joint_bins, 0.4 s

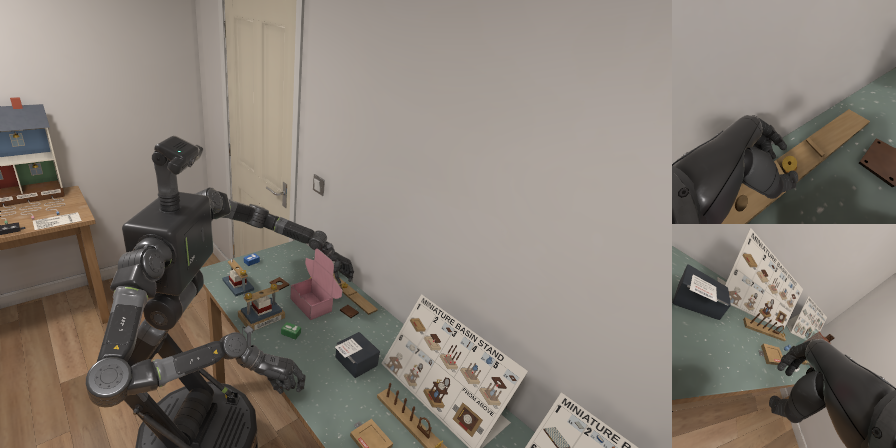R joints 23 66 -41 120 17 -49 51, 476 -302 152, 35 -6 -94, 93 16 33, 40, tips 15 20 124, 24 74 125, 6 74 125, -10 40 66, -21 39 60. L joints 30 54 -39 75 51 -35 54, 560 421 49, 23 -39 -89, -86 -51 0, 22, tips 15 -21 124, 15 -73 125, 7 -43 74, -10 -40 66, -22 -39 60. Torso joints 388. Base. Camera 653 -1138 1167, -9 88 -47, 99 14 8

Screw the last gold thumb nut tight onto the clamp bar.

128 128 128 128 128 128 128 104 128 128 128 128 128 128 128 128 128 128 128 128 128 128 128 127 121 126 115 129 137 121 57 128 128 128 128 128 128 128 128 128 128 128 128 128 128 128 128 128 128 128
